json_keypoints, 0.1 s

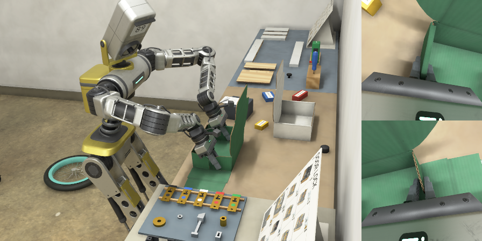R 462 -95 29, 51 -1 -86, -1 -100 0, 14. L 452 144 23, 49 0 -87, 0 -100 -1, 9. Base. Camera 836 -1520 989, -31 84 -46, 95 31 -6
{"right": {"points": [400.5, -94.2, 132.0, 461.7, -77.9, 28.7, 461.4, -112.2, 28.8]}, "left": {"points": [392.6, 144.0, 127.4, 451.6, 129.8, 22.9, 451.7, 158.9, 23.0]}, "base": [0.0, 0.0, 0.000]}

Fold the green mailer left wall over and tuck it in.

{"right": {"points": [415.4, -98.3, 184.2, 460.1, -81.8, 72.7, 459.7, -116.2, 72.8]}, "left": {"points": [393.8, 144.7, 115.9, 453.7, 134.7, 11.9, 453.8, 154.7, 11.9]}, "base": [0.2, -0.1, 0.000]}
